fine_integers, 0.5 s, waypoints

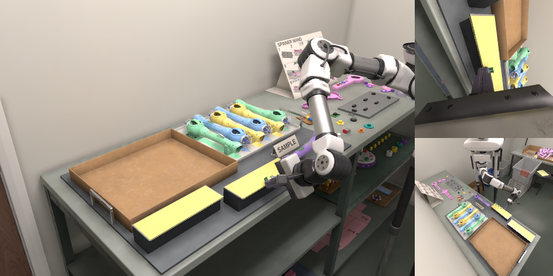R 642 364 72, 66 -41 -63, 54 -32 78, 0. Base. Camera 579 1234 663, 25 -85 -46, -96 -28 0
64239,36430,7245,20084,11268,5311,0,0,0,0

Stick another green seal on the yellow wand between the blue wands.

64610,36173,9165,20076,11269,5325,0,3,-5,-2
